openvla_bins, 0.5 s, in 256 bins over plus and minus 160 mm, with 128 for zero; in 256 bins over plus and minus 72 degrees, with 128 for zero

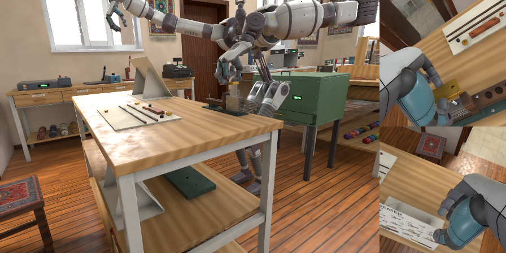R -472 -695 1472, 58 76 27, -71 64 -28, 30, tips 21 33 153, 30 83 154, 6 83 154. L 165 -175 879, 6 96 27, 82 -20 53, 14, tips 24 -34 133, 26 -81 135, 9 -56 79. Camera 1034, -4 -96 -29

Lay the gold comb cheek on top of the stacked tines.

128 128 128 128 128 128 63 128 128 128 128 128 128 128 128 128 138 138 126 128 128 128 0 128 128 128 128 128 128 128 128 128
